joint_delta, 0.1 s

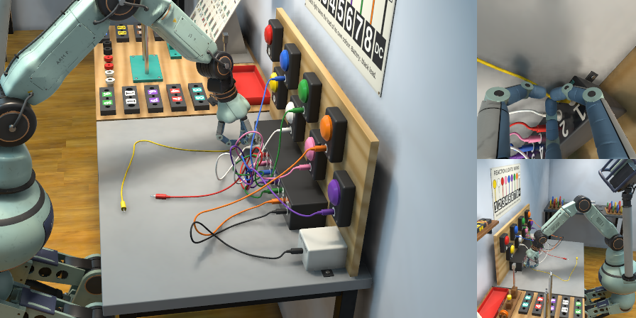R joints -17 28 97 -24 25 36, 571 147 32, 36 -1 -93, 93 0 36, 14, tips 0 -26 134, 8 -6 134, -8 -5 135. Torso joints 105. Base. Camera 202 -1495 988, 18 84 -52, 98 -19 4

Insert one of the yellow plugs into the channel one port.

R498499522354429640488t500503499i488505495m511504495 B500500500
